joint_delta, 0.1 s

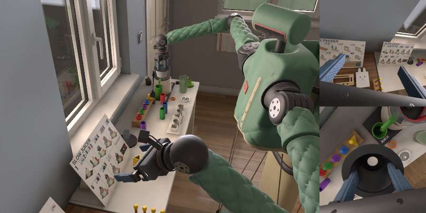R joints 75 99 -88 105 -91 77 51, 512 -767 301, -1 1 -100, -71 -70 0, 60. L joints 10 74 22 114 -79 72 -6, 661 547 656, 66 -49 -57, -54 -84 10, 110. Torso joints 860. Base. Camera 614 1144 1230, -4 -83 -55, -100 4 1

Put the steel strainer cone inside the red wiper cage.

R501506502443510501480505 B500500500
